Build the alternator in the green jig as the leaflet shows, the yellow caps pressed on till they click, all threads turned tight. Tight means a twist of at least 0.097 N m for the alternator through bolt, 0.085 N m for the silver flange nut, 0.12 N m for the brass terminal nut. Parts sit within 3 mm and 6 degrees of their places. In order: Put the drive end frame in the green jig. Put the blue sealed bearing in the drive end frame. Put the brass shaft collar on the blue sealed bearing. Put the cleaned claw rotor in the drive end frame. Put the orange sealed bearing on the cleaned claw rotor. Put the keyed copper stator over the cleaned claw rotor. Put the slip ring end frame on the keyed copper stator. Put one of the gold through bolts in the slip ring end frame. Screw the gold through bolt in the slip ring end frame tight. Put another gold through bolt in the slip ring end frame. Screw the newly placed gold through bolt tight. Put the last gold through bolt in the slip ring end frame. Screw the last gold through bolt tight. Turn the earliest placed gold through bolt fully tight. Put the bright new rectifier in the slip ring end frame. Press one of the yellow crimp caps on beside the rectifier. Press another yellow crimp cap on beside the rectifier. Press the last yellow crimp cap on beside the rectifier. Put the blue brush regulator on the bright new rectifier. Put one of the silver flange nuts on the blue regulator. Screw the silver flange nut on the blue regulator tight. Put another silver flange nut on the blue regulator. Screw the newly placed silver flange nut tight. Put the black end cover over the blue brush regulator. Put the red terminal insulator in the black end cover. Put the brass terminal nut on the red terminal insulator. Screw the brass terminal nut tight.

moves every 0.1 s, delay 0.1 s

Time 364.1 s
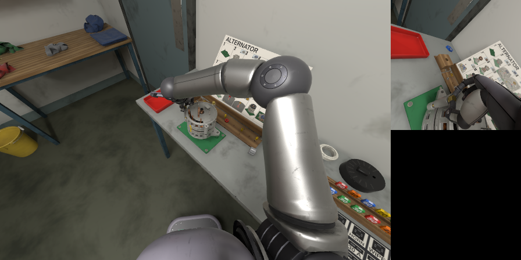C555 R493617363500600500550500587004t513526590i517547592m506538553r491536547e540541302 E494554

R499500499500557500500
R499500499500541500500
R499500499500524500500
R499500500
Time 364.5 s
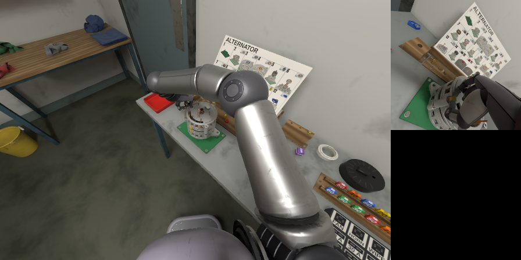C555 R493617362500600500589500546004t514526590i516547592m506538553r491536547e527548304 E494554

hold
hold
hold
Rt501504498i500497498
Rt500500501i500499500
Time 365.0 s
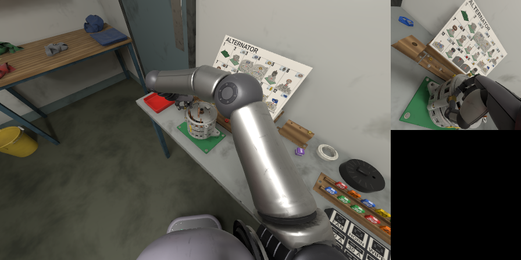C555 R493617362500600500591500541004t514526590i516547592m506538553r491536547e525549304 E494554

Rt500498500i500501500
Rt500497500i500503500
Rt500496500i500504500
Rt500497500i500504500
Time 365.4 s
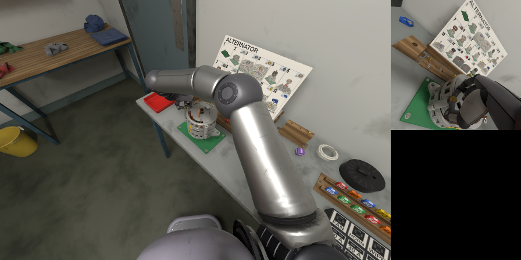C555 R493617362500600500591500541007t514524591i516549592m506538553r491536547e525549303 E494554

Rt500499500i500505500m500499502r500499502
Rt500502500i499503500m500499506r500498505
R499499499500489500500m500498506r500498506
R499498500500470500500m500499506r500499505e522484499
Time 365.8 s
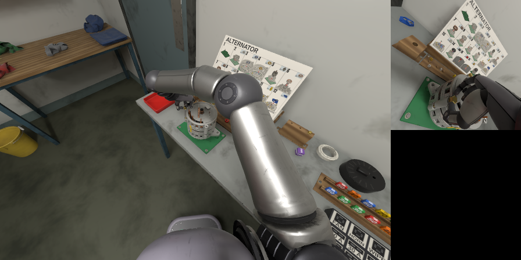C555 R493617362500600500591500541010t514522591i515554592m506537556r491535550e525549303 E494554

R499498501500451500500m500500504r500499504
R499498500500440500500m500501503e547476496
R500498499500436500500
R499499499499436500500
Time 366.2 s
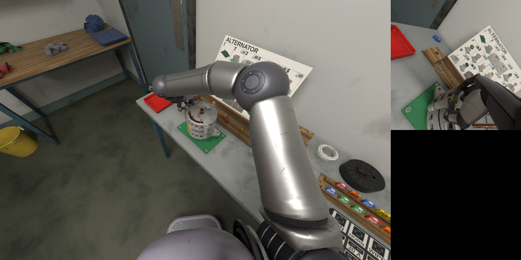C555 R493617363500600500559500581009t514523591i515554592m506536561r491533555e534543303 E494554

R499498499500446500500i501495500m500500501e546494496
R500499499500465500500
Ri500495500
R499499499i500495500
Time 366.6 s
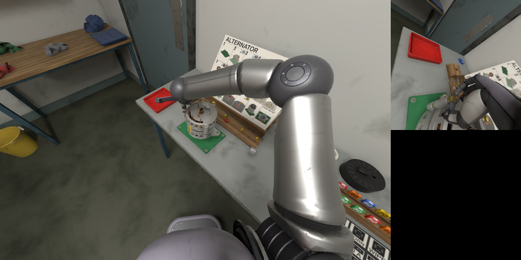C555 R493616363500600500508500600007t514523591i516550592m506537562r491533555e548540302 E494554

Ri500495500
Ri501495500
Rt500503499i500497498
Rt501508497i502493495m500500498r500501498
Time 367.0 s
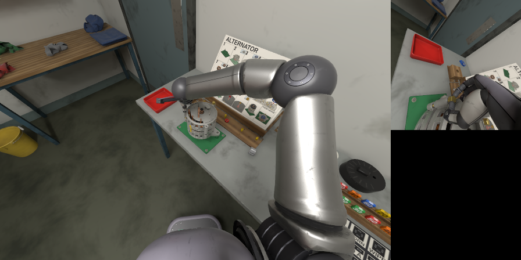C555 R493616363500600500506500600005t514523591i516547593m506537562r491533555e550540301 E494554

Rt501513494i502490492m500500497r500500497
Rt501513494i502489492
R499499499500512500500t502514494i502487492m500500497r500500498
R498499499500533500500m500500497r500500498
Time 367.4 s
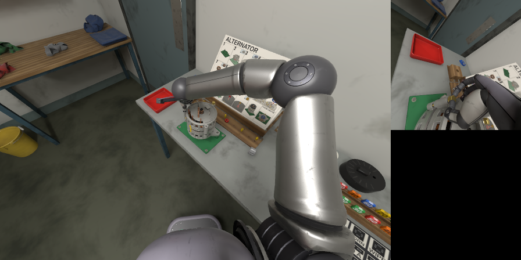C555 R493616363500600500506500600003t515526590i517547592m506537559r491533552e549540301 E494554

R499499499500554500500t502513494r500500498e455506504
R499500499500566500500m500500497r500500498
R499500499501571500500
R498500499501572500500m500500497r500501498e445534506
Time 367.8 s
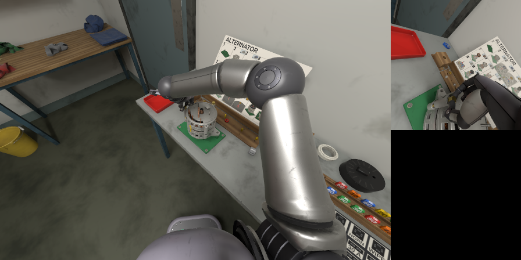C555 R493617363500600499558501581003t514526591i515547592m506537556r491534550e539542303 E494554

R498500499500548499500t501507497i501493496m500500499r500500499
R498500500500505500500t501500500i500499500m500500502r500500501
R498500501500464500500t501498500i500501500m500500502e526482497
R499500500500439500500t501496500i500502499
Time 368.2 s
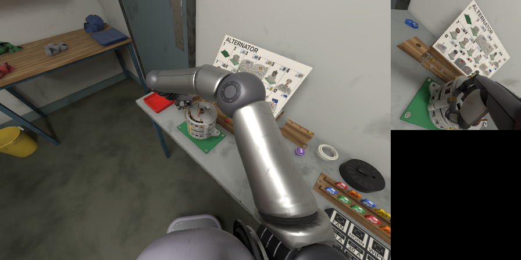C555 R493617362500600500586500550004t514526591i515548593m506537556r491534550e526549303 E494554

R500499499500430500500t500495500i500504499e555476495
R500499498500427500500t499495500i499508499m500500502r500500501
R500499498500439500500t500505500i500495500m499500506r500500505
R499499498500461500500t501505500i501495500
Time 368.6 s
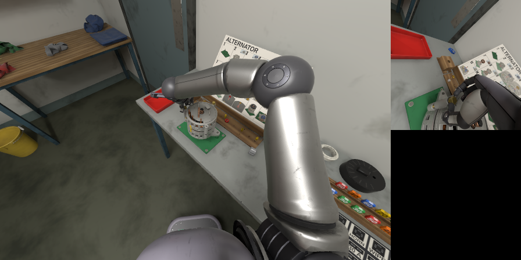C555 R493617363500600500528500596012t514520591i515553592m506537557r491534551e541541302 E494554

hold
Ri501496499
Rt500503498i501494497
Rt501508496i502490494m500500497r500500497
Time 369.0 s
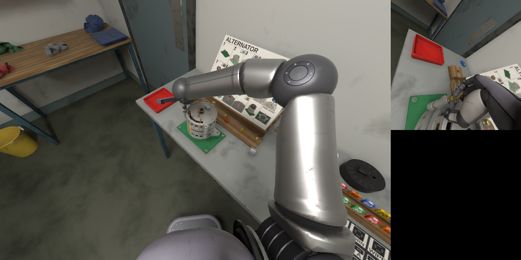C555 R493617362500600500504500600005t514525591i516547593m505537562r491534555e549540301 E494554

Rt501512494i502488492
hold
R499499499500512500500t502513494i499487492m501500497r500500498e492502502
R500499499500534500500r500500498
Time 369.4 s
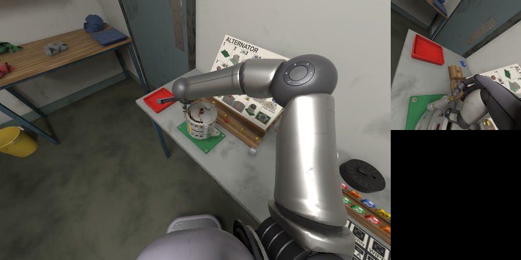C555 R493617362500600500505500600003t514526590i517547592m505537559r491534552e549540301 E494554

R500499499500555500500i502486491m500500497r500500498
R500499499500567500500m500500497r500500498e446514505
R499499499500571499500
R499499499500573499500m500500498r500501498e445536506
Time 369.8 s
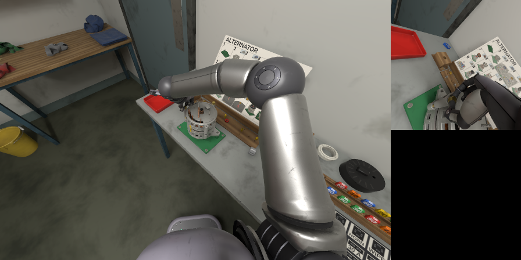C555 R493617363499600499558501582003t514526591i516546593m505537555r491534550e539541303 E494554

R498499499500549499500t501507497i501493496r500500499
R498499500501506500500t501500500i499500500m500500501r500500501
R499500501500464500500t501498500i500501500e527481497
R500500500500438501500t501497500i500502500
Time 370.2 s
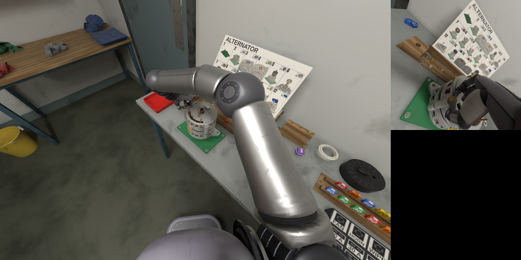C555 R493617362500600500587500550004t513525591i515547593m505537555r491534550e526549303 E494554

R500499499500429500500t500496500i500504500e557475495
R500499498500427501500t499495500i499508499m500500502r500500501
R499499498500439500500t500501499i500497498m500500507r500500505
R499499498500460500500t501506498i501492497m500500506r500500504
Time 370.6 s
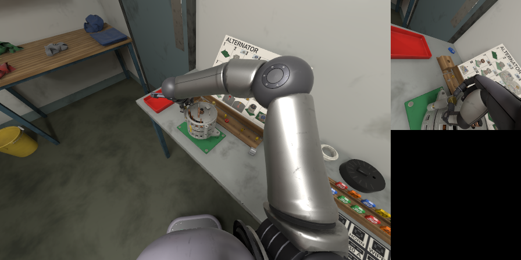C555 R493617363500600499529501596012t514520591i515553592m505537556r491534551e541541302 E494554

Rt501512496i502487495m500500502r500500501
Rt500502500i500498500m500500502r500500502
Rt500501500i500498499m500500501r500500501
Rt501506498i502493496m500500499r500500499
